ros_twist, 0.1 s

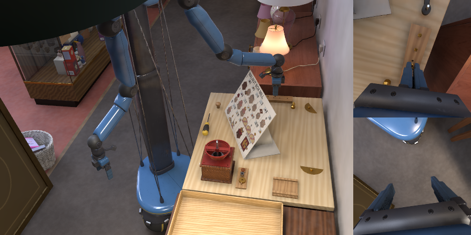R 131 -449 726, 0 0 -100, 98 22 0, 94. L 307 634 855, 0 0 -100, -73 69 0, 8. Base. Camera 1556 -715 2111, -70 37 -61, 53 84 -10

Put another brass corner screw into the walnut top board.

right_twist: {linear: {x: 0.000, y: 0.000, z: 0.000}, angular: {x: 0.00, y: 0.00, z: 0.00}}
right_gripper: {position: 0.094}
left_twist: {linear: {x: 0.174, y: 0.049, z: 0.112}, angular: {x: 0.01, y: -0.01, z: 0.09}}
left_gripper: {position: 0.000}
cmd_vel: {linear: {x: 0.000, y: 0.000}, angular: {z: 0.00}}
